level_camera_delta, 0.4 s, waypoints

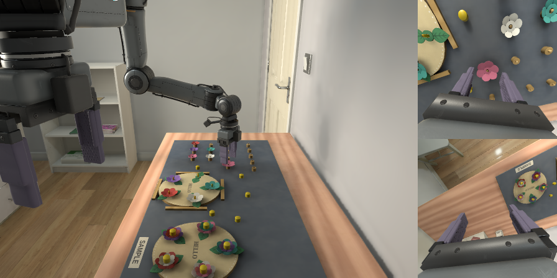R -175 157 297, 0 100 0, 30 0 96, 94. L 71 470 991, 0 100 0, 53 0 85, 58. Base. Camera 530, 0 37 93, 100 1 0

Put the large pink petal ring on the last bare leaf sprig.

R500500500 L499519500 B500500500
